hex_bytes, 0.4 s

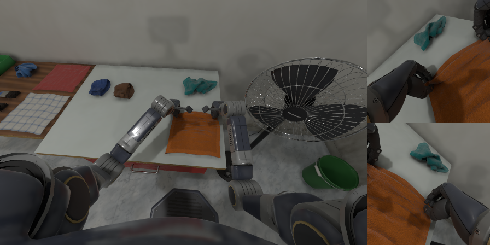R 165 615 443, -5 100 1, -2 -1 100, 3, tips 17 41 122, 21 58 125, 4 59 124, -13 55 122, -28 57 109. L -39 615 453, 5 100 1, -16 2 -99, 7, tips 15 -38 123, 21 -60 125, 4 -60 124, -12 -56 121, -28 -58 109. Base. Head 5 57. Camera 1431, 0 84 54, 100 0 0

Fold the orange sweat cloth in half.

7FB8007C6800800800FFF8018177F98097E47FB7FE7F37FB8007F48007FE7EA8008038087C6800800800FFF8067F47F77FA8167FA7FF8107FD8008008007FF80C800800800800800800
